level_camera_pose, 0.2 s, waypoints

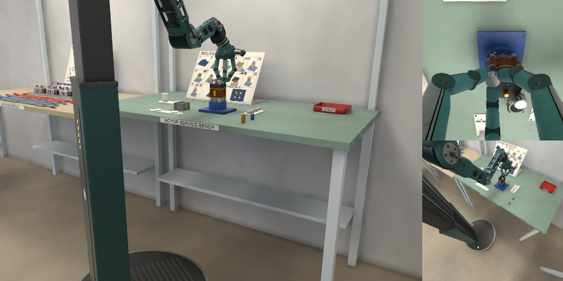R 64 165 1685, 0 100 0, -89 0 -46, 15, tips 0 -16 151, 14 8 152, -14 8 152. Base. Camera 1166, 0 26 96, 100 0 0
R516541671500600500411500454015t500500500i500500500m500500500 B500500500

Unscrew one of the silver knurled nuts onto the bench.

R516541671500600500435500424002t500510495i485491491m515492491
